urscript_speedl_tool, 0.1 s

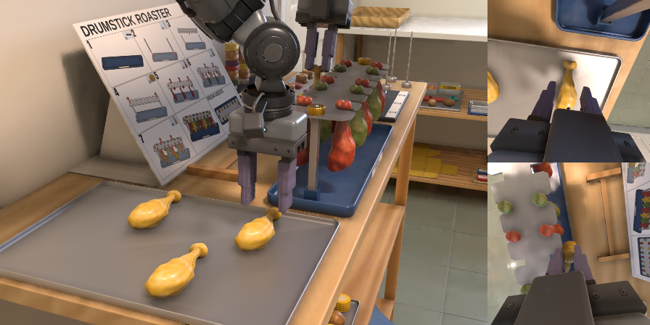R 139 222 1083, -12 94 -32, -93 0 37, 20. L 32 338 739, 0 100 0, 91 0 -41, 45. Base. Camera 397, 0 36 93, 100 0 0

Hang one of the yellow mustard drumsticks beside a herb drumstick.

speedl(in_tool([0.000, 0.000, 0.000, 0.00, 0.00, 0.00]), a=5) # right
rq_move(213) # right
speedl(in_tool([0.000, 0.000, 0.000, 0.00, 0.00, 0.00]), a=5) # left
rq_move(134) # left
set_base([0.000, 0.000, 0.00])
